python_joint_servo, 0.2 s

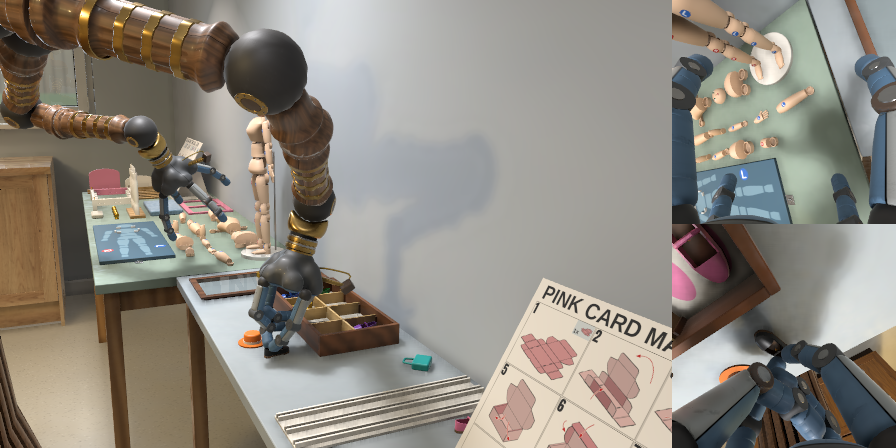R joints 37 79 -125 98 88 -71 -136, 511 -189 31, -33 -9 -94, -89 -31 34, 0, tips 0 35 114, 9 0 178, 0 -8 138, -10 0 179. L joints 107 69 -129 144 8 -81 165, 447 467 180, 52 35 -78, 45 -89 -10, 195, tips 0 110 179, 110 0 179, 0 -110 179, -110 0 179. Torso joints 460. Base. Camera 278 -1301 500, 30 93 -21, 95 -31 0
right.servo_j([0.647, 1.373, -2.177, 1.713, 1.542, -1.236, -2.381])
right.gripper.move(0.000)
right.move_thumb(0.000, 0.035, 0.114)
right.move_index(0.009, 0.000, 0.178)
right.move_middle(0.000, -0.008, 0.138)
right.move_ring(-0.010, 0.000, 0.179)
left.servo_j([1.870, 1.206, -2.254, 2.517, 0.136, -1.418, 2.881])
left.gripper.move(0.195)
left.move_thumb(0.000, 0.110, 0.179)
left.move_index(0.110, 0.000, 0.179)
left.move_middle(0.000, -0.110, 0.179)
left.move_ring(-0.110, 0.000, 0.179)
torso.move(0.460)
base.move(0.000, 0.000, 0.000)

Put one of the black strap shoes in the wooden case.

right.servo_j([0.647, 1.373, -2.176, 1.714, 1.542, -1.237, -2.380])
right.move_thumb(0.000, 0.034, 0.121)
right.move_index(0.004, 0.000, 0.175)
right.move_middle(0.000, -0.016, 0.128)
right.move_ring(-0.004, 0.000, 0.175)
